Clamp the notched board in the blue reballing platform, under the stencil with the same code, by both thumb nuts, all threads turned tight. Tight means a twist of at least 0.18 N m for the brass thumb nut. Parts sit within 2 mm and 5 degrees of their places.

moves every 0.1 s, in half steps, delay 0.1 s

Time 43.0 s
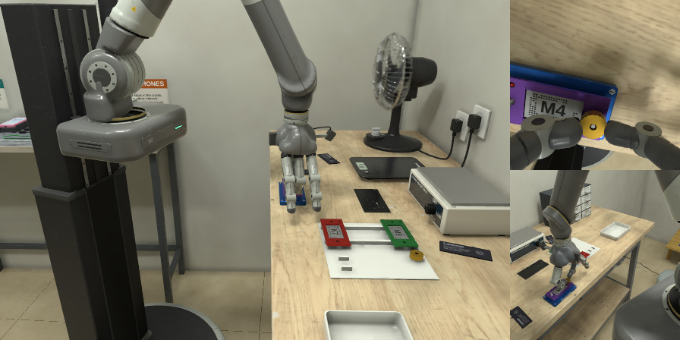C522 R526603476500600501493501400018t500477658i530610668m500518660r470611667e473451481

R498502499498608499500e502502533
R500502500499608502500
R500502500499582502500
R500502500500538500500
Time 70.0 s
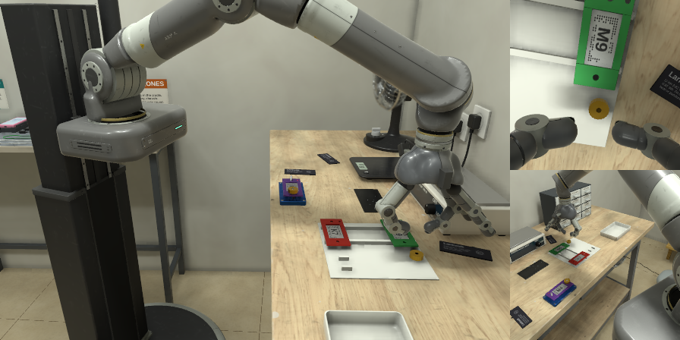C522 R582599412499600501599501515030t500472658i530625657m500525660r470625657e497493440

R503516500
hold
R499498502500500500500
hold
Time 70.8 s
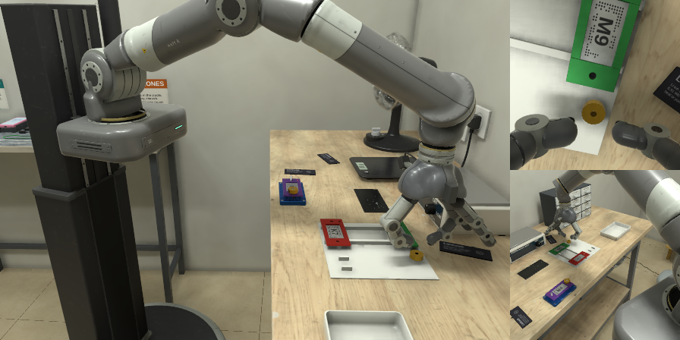C522 R583604411500600500599500516030t500472658i530625657m500525660r470625657e497494440

R500522500
R500516500
R500512500
R500508500t500506500m500495500
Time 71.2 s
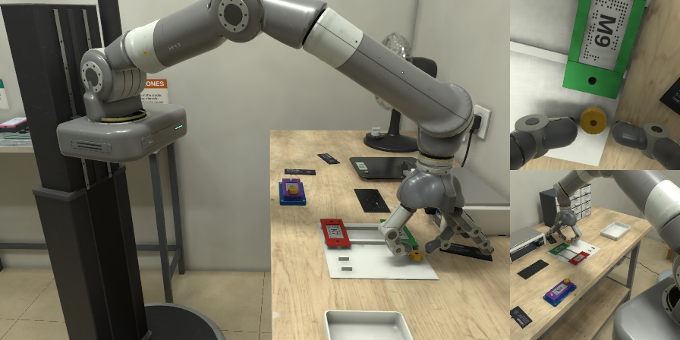C522 R583608411500600500599500516030t500472658i530625657m500525660r470625657e498497439

hold
hold
Rt500503500m500495500
Rt500503500m500495500
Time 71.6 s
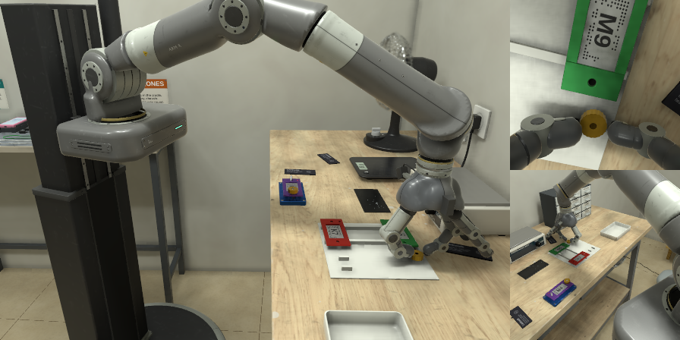C522 R583609411500600500599500516020t500477658i530625657m500521660r470625657e498497439

hold
Rt500499500m500499500
Rt500500498i500497503m500497498r500496503
Ri500494505r500493506
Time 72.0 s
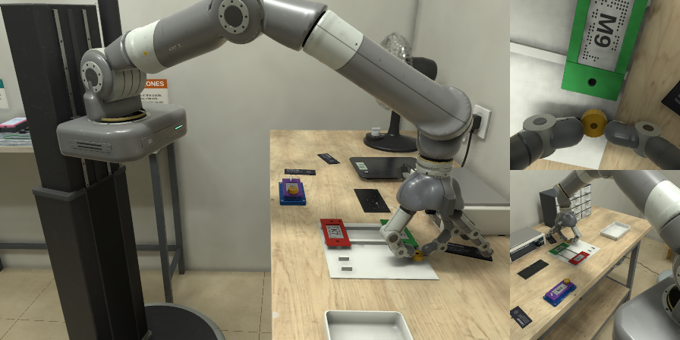C522 R583609411500600500599500516017t500477658i530625657m500518660r470624657e498497439

Rt500502499i500494505m500497499r500493506
R500496500i500495504r500493505
R500494500i500494504r500493505
R500482500i500494504r500494504
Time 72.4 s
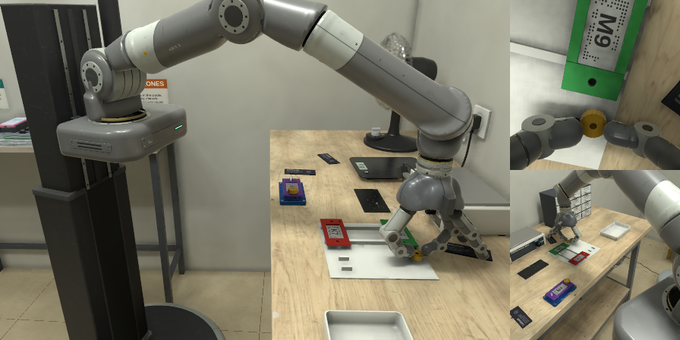C522 R583608411500600500599500516017t500477658i530618663m500518660r470615665e498497439

R499464502i500494504m500497499r500496503
R499450502i500496503
R500446500
R497446503500494500500
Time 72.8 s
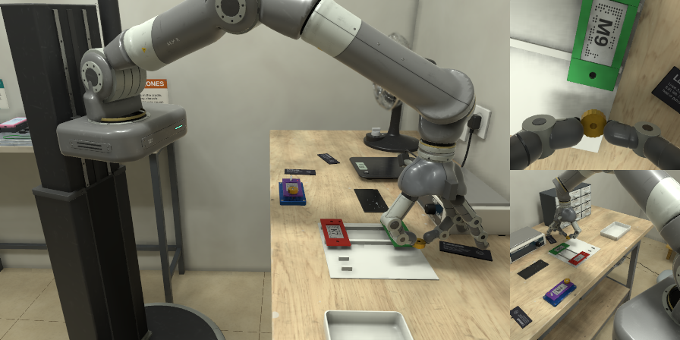C522 R583599411500600500599500516017t500478658i530612667m500518660r470611667e496491441

R493444512500486500500
R478450533500466500500
R460466558500438500500e462436502
R448484576499416502500e456436503
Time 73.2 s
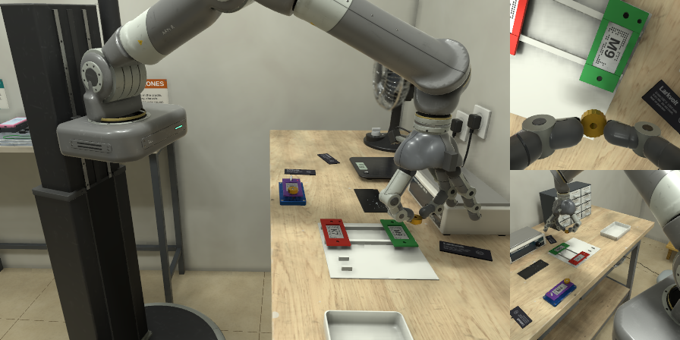C522 R578589419501600500590499543017t500478658i530611668m500518660r470611667e490480442

R443494585500408503500
R442498589502404501500
R442500589502404501500
R440500588502404501500
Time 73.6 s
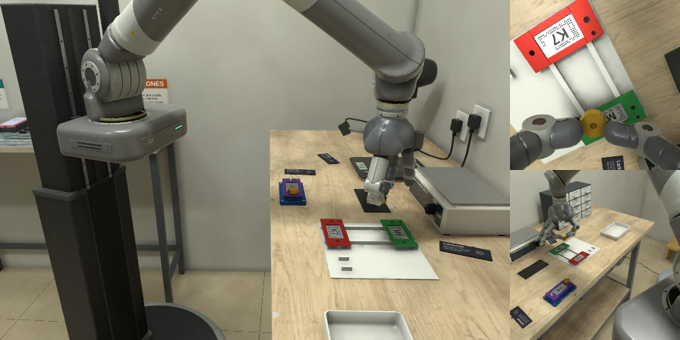C522 R565588438500600500539500592017t500477658i530611668m500518660r470611667e481468444

R442500589502404501500
R442498589500404500500
R442498589500404500500
R440500588500406503500
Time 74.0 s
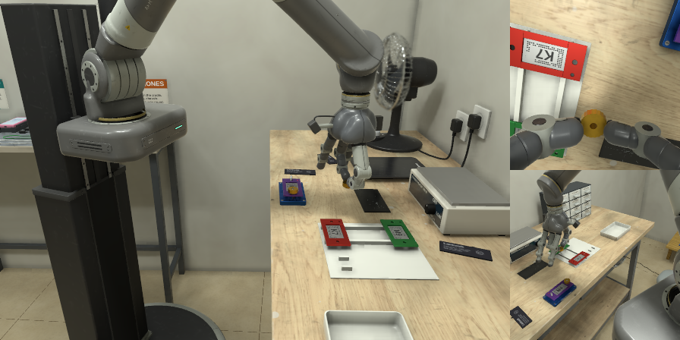C522 R552588458501600499466501594017t500478658i530611668m500518660r470611667e473460446

R442500589500406503500
R442500589502404501500
R440500588502404501500
R440500588502404501500e489490501
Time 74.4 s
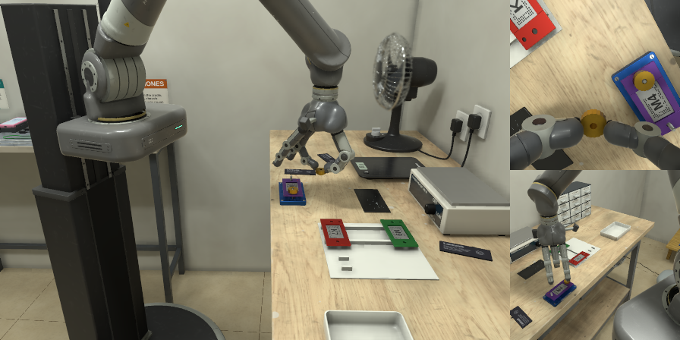C522 R539588477500600499412501547017t500477658i530611668m500518660r470611667e469456449

R443500588502404501500
R448510579502416501500
R458526564502434501500
R474540541502456501500
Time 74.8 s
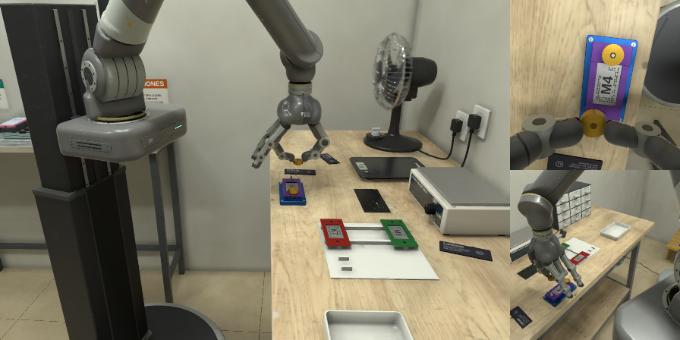C522 R528591495500600500401500485017t500477658i530611668m500518660r470611667e470455450

R489544520502480501500
R496536505500494500500
R498518499500500500500
hold
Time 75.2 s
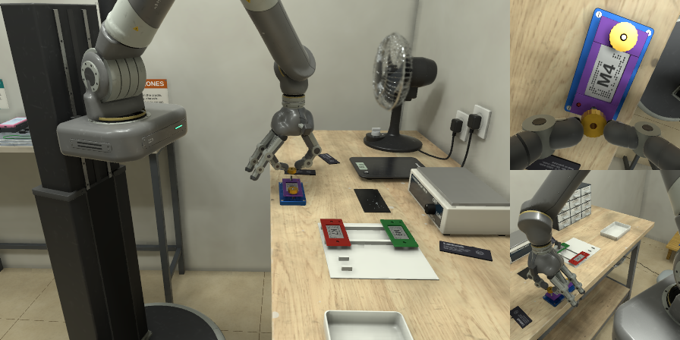C522 R527598497500600500403500475017t500478658i530611668m500518660r470611667e475459450

R501500498
hold
hold
hold
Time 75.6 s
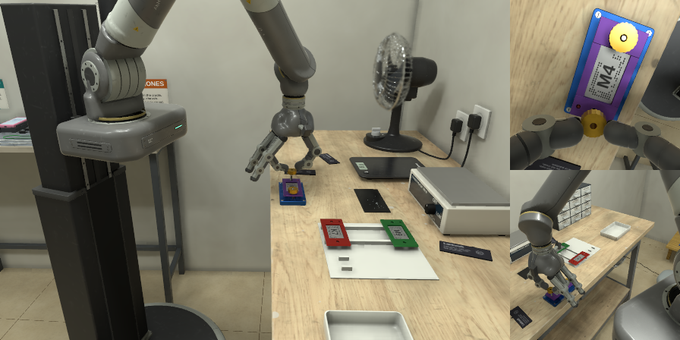C522 R527598497500600500403500476017t500477658i530611668m500518660r470611667e475459450

R499504502
R499506502
R499508502
R500510500
R500510500m500496498
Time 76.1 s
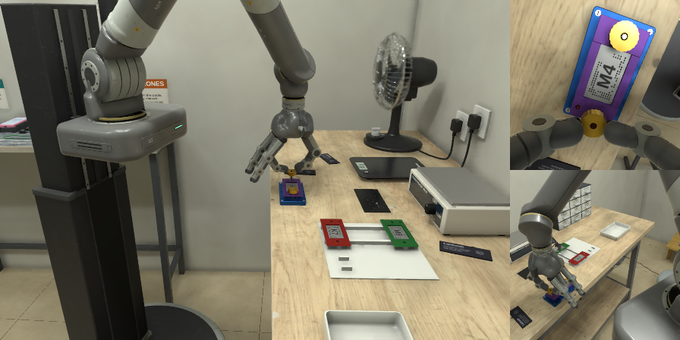C522 R527600497500600500403500476017t500477658i530611668m500518660r470611667e477460450

R500508500
R500508500
R500510500500506500500
R500506500500542500500
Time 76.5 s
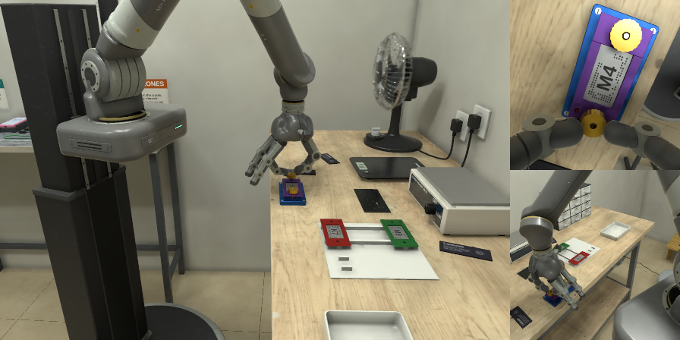C522 R527602497500600500403500477017t500478658i530611668m500518660r470611667e478461450

R500504500500582500500
R502504501500602500500
R502504501500606500500
R502502501500608500500
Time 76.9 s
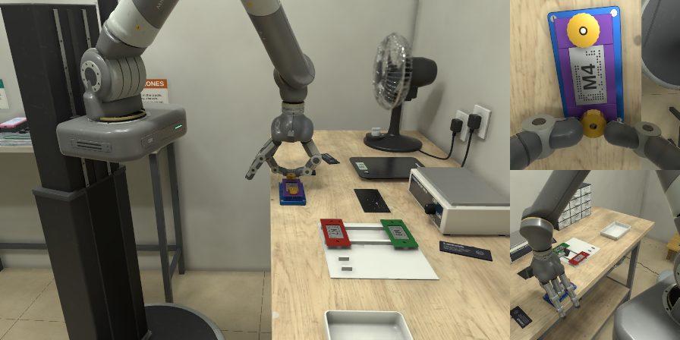C522 R527602497500600500407500536017t500477658i530611668m500518659r470611667e477458457

R502502501500608500500
R503504500500608500500
R503504500500608500500
R501502498500608500500
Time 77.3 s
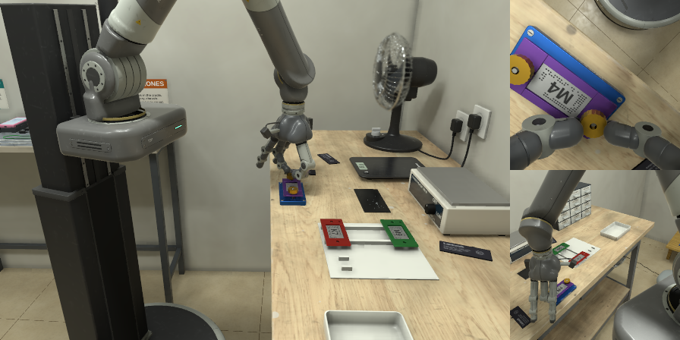C522 R527602498500600500463500593017t500477658i530611668m500518659r470611667e476455465

R501502498500606500500
R501504498500606500500
R501504498500608500500
R501502498500608500500
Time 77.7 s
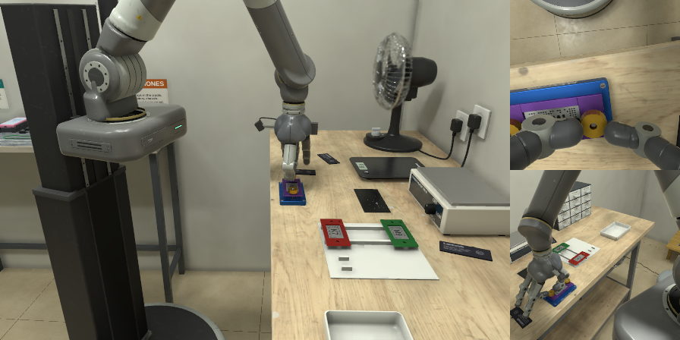C522 R527602497500600500541500591017t500477658i530611668m500518659r470611667e475453472

R500502497500608500500
R500504497500606500500
R500504497500608500500
R500502497500608500500
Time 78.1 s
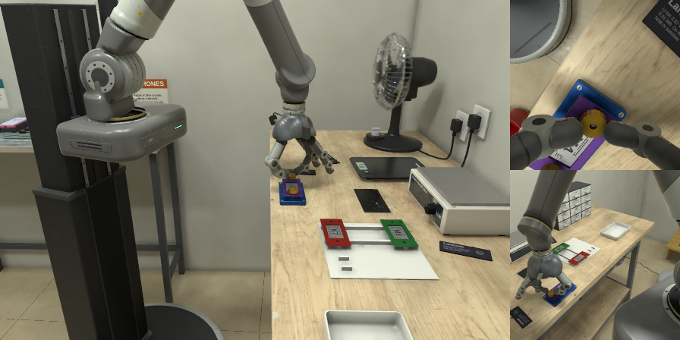C522 R527602497500600500594500533017t500477658i530611668m500518659r470611667e474451480

R498502499500608500500
R498504499500608500500
R498504499500606500500
R498502499500606500500
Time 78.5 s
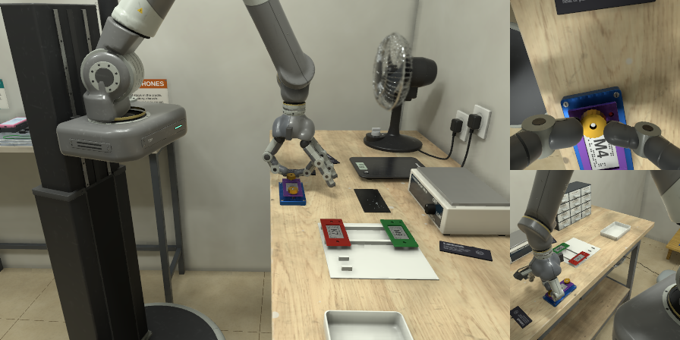C522 R527602497500600500589500454017t500477658i530611668m500518659r470611667e473451488

R498502499500608500500
R497504500500608500500e496502530
R497504500500608500500
R497502500500608500500
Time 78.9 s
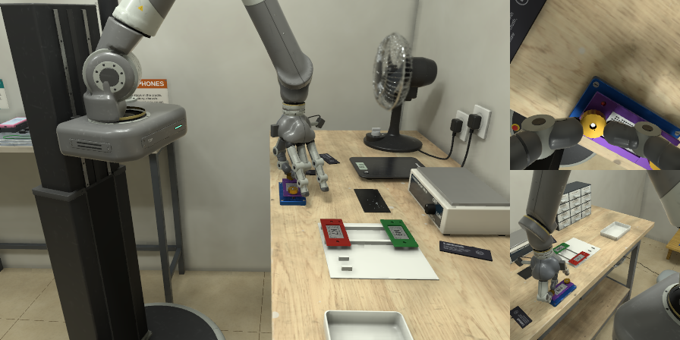C522 R527602497500600500527500404017t500477658i530611668m500518659r470611667e472451494

R499504502499608502500
R499504502499608502500
R499502502500606500500
R499502502500606500500
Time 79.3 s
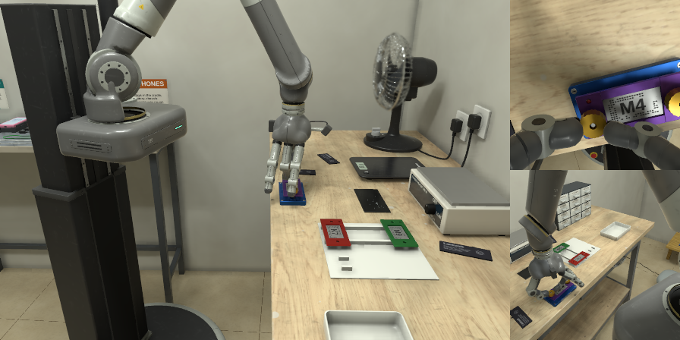C522 R527602497500600500449500414017t500477658i530611668m500518659r470611667e471452503

R499504502500608500500
R500504503499608502500
R502504501499602502500
R502502501500566500500
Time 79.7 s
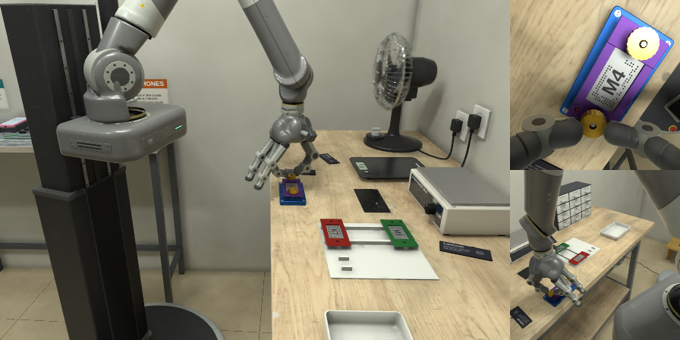C522 R526602497500600500403500478017t500477658i530611668m500518660r470611667e470454513

hold
R500502500500504500500
hold
hold
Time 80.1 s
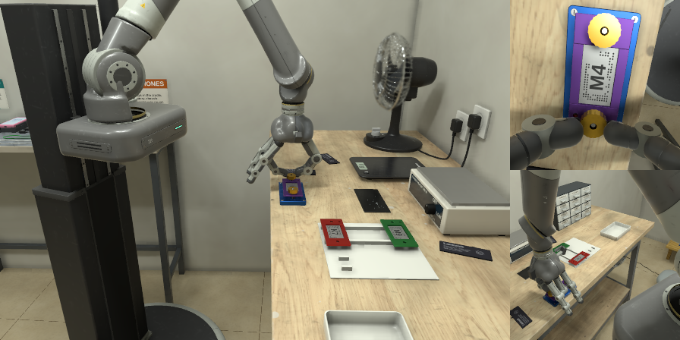C522 R527602497500600500400500498017t500477658i530611668m500518660r470611667e469454514

R501504498500498500500m500497499
R501504498500488500500t500501500m500499500
R500502497500452500500t500499500m500501500
R500502497500414500500t500498500m500502500e509490458
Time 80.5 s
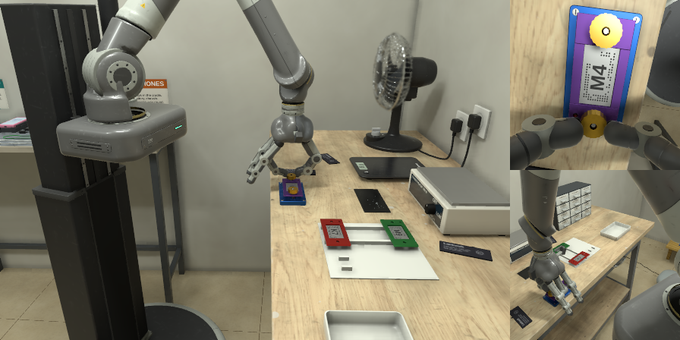C522 R527602497500600500401500489017t500477658i530611668m500518660r470611667e470454512

R500502497500396500500t500496500m500504500
R501502498500394500500
R500502500500394500500t500497500
R500498500500394500500t500499500i500502498m500502500r500502498
